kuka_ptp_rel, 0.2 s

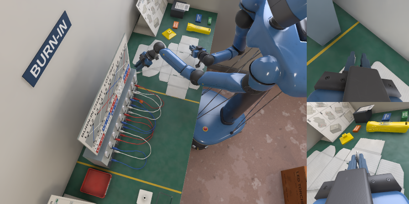R joints -38 -26 137 -70 -108 83, 322 -279 853, 43 -80 -42, -90 -41 -13, 11. L joints -35 42 59 -38 -78 59, 707 -65 839, 65 28 -71, 39 -92 0, 22. Torso joints 547. Base. Camera 538 771 2066, 2 -43 -90, -100 -9 2

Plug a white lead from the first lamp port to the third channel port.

R: GRIP(0.0)
L: PTP_REL {A1 -0.13, A2 -1.12, A3 0.80, A4 -0.09, A5 0.18, A6 0.30}
